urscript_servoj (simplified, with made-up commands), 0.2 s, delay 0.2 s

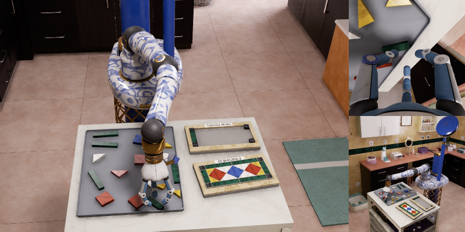R joints -25 80 -67 45 72 68 -23, 759 57 876, 25 2 -97, 96 10 25, 42, tips 0 -29 147, 25 15 147, -25 15 147. Torso joints 547. Base. Camera 1767 33 2001, -79 6 -61, 7 100 1
servoj([-0.4358, 1.3933, -1.1726, 0.7830, 1.2532, 1.1890, -0.4055])
rq_move(180)
set_thumb([0.000, -0.029, 0.147])
set_index([0.025, 0.015, 0.147])
set_middle([-0.025, 0.015, 0.147])
set_torso([0.547])
set_base([0.000, 0.000, 0.0000])

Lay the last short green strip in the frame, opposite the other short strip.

servoj([-0.4180, 1.4084, -1.1651, 0.7573, 1.2631, 1.1694, -0.3777])
rq_move(179)
set_index([0.025, 0.014, 0.147])
set_base([0.000, 0.000, 0.0005])
